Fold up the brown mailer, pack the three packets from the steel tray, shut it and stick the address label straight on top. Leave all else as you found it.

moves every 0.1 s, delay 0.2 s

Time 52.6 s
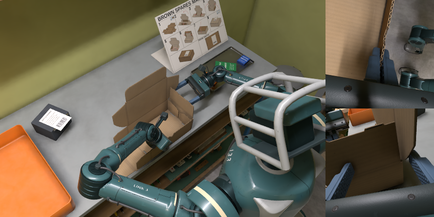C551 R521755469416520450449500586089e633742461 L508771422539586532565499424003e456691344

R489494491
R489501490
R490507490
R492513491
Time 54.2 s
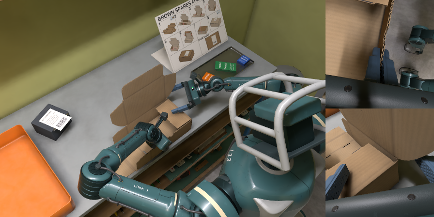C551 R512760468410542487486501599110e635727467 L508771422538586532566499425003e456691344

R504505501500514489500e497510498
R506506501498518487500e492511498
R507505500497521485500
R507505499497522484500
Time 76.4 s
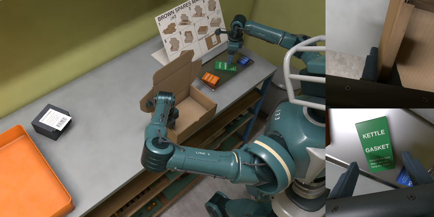C551 R590766544499600500516501599073e656716510 L506768432500600500574500567009e499688362

hold
hold
R501513498
R501526497500501500500
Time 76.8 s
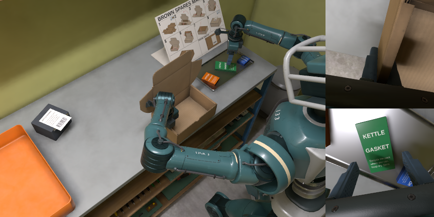C551 R590766544499600500516501599073e656716510 L505769432500600500574500567009e499688362

R501529497
R500523499
R500519500
R500517500
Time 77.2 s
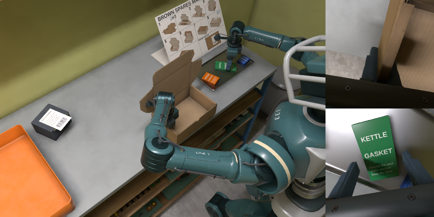C551 R590775543499600499517501599073e657719509 L505769432500600500574500567009e499688362

R500510500
R500504499
hold
R500500500500500500475
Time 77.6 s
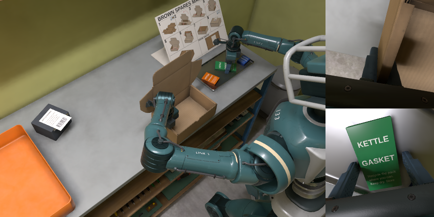C551 R590780543499600500517501599073e657722508 L505769432500600500574500567009e499688362

hold
hold
hold
hold
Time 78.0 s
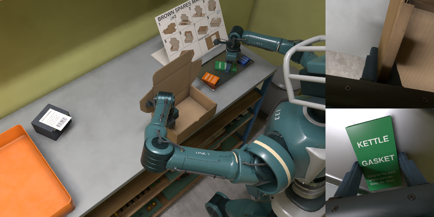C551 R590780543499600500517501599058e657722508 L505769432500600500574500567009e499688362

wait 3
R500481499500501500500
R500463495500504500500
R497455480500514500500
R495461463499525500500
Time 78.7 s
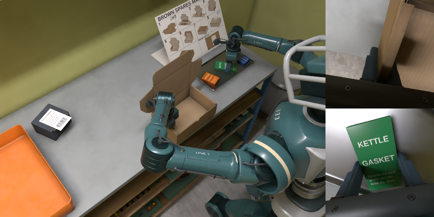C551 R590778543500600499518501598056e657721509 L505769432500600500574500567009e499688362

R493467453498533500500
R492472448498537500500
R492475447498538500500
R491475446498538500500e493492501
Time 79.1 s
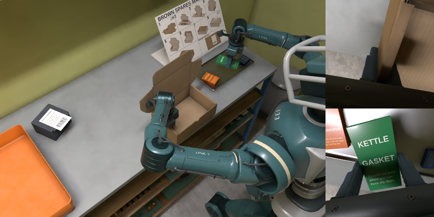C551 R588761530499600500547500588056e660716510 L505769432500600500574500567009e499688362

R490476446498538500500e490483502
R487477445498538499500e482479501
R479480444497537499500e471478499
R470484445498536500500e462476496 Le500500499
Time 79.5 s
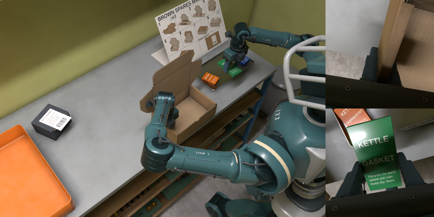C551 R585751509499600500586501551056e658713510 L505769432500600500574500567009e499688362

R461490450498532500500e454483492
R454494454498529500500
R451498456498527500500
R450499457499526500500
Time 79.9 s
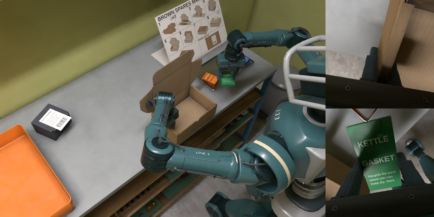C551 R573744487499600500600501503056e643704509 L505769432500600500574500567009e499688362

R450499458500525500500
R450500458499525500500
R451504460499525500500
R456510464499522501500
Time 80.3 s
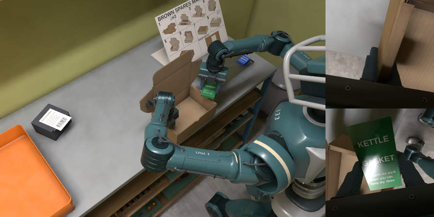C551 R552743469500600500594500466056e620702499 L505769432500600500574500567009e499688362

R471526477500514501500
R487542491500506501500
R497549499
R500544501
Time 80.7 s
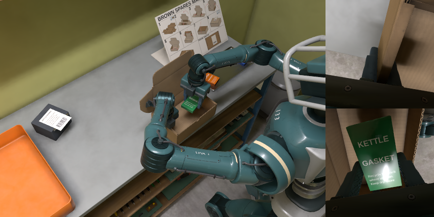C551 R535748455500600500580500440056e603702485 L505769432500600500574500567009e499688362

R500533501
R500522501500501500513
R500510500
R500504500500500500500
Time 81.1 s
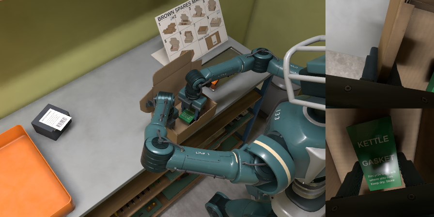C551 R534766455500600499579500439056e603712484 L505769432500600500574500567009e499688362

R500500500
hold
hold
hold
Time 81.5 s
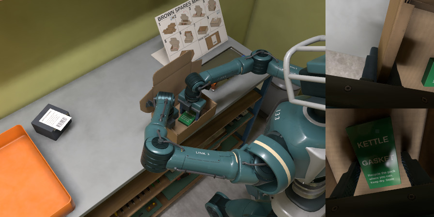C551 R534769455500600499579500439069e604713484 L505769432500600500574500567009e499688362

R500479500
R501458500500500500524
R503442502
R508443506
R524460519500499500500
